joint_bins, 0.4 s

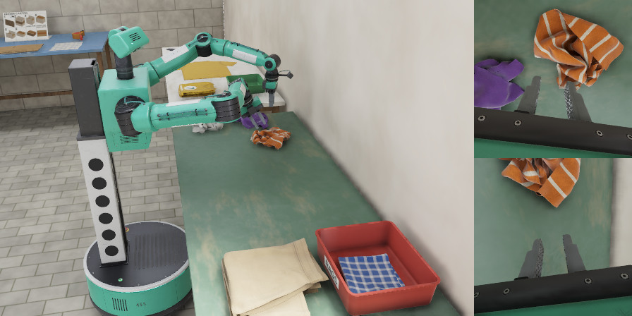R joints 101 25 -99 103 -109 79 -8, 643 -52 153, 47 -2 -88, 88 -2 47, 29. L joints 114 15 -125 61 124 -79 15, 744 140 180, 0 0 -100, -35 -94 0, 35. Torso joints 548. Base. Camera 226 -1994 968, 14 88 -45, 99 -17 -3

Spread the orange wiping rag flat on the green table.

122 120 123 128 113 124 138 66 119 133 134 127 118 129 178 81 128 128 128 128
